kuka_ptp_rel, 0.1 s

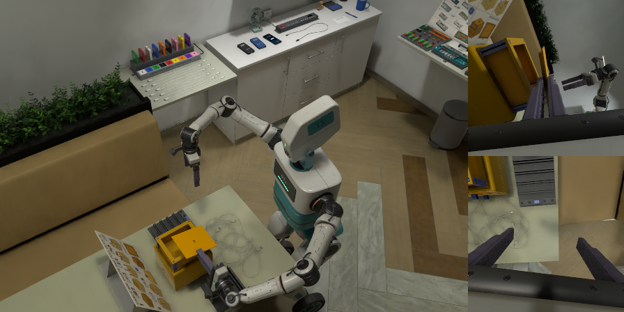R joints 125 40 -110 82 -65 97 -142, 501 -258 309, 0 0 -100, 0 -100 0, 128. L joints 96 44 -124 64 28 66 -37, 608 143 272, 20 -98 -3, -19 -7 98, 8. Torso joints 308. Base. Camera 886 1101 1906, -28 -63 -72, -92 39 2

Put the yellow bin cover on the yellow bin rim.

R: PTP_REL {A1 0.06, A2 0.00, A3 0.02, A4 0.10, A5 0.01, A6 0.01, A7 0.09}
L: PTP_REL {A1 -0.62, A2 -2.04, A3 0.12, A4 -2.47, A5 0.72, A6 0.06, A7 3.52}
L: GRIP(0.1)
